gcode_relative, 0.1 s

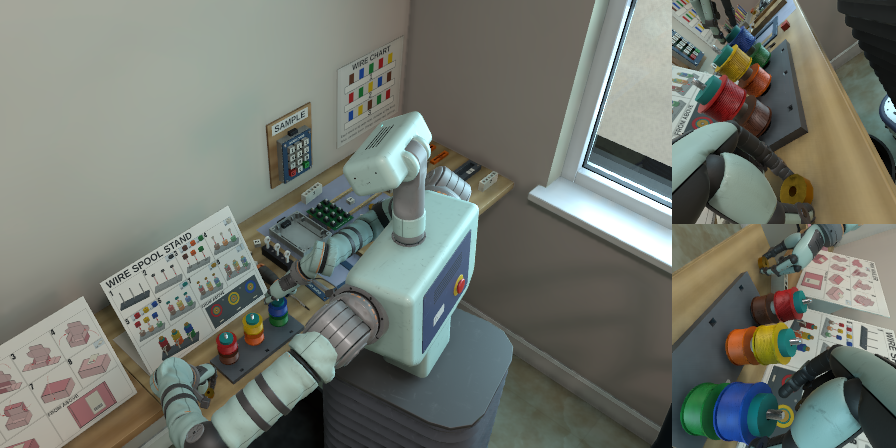R 369 0 110, 41 -24 -88, 50 86 0, 27, tips 12 12 105, 12 67 105, 5 37 62. L 388 272 20, 0 0 -100, -18 98 -1, 14, tips 13 -20 104, 13 -55 105, 6 -38 53. Base. Camera -379 940 1441, 39 -63 -67, -85 -52 0

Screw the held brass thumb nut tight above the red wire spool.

T1 G91 G1 X0.1 Y-6.9 Z4.7 A0.0 B0.1 C-2.0 S27.1
T2 G91 G1 X-0.1 Y0.1 Z16.3 A0.0 B0.0 C0.0 S0.0
T2 M100 (thumb) 1.2 -0.6 -1.0
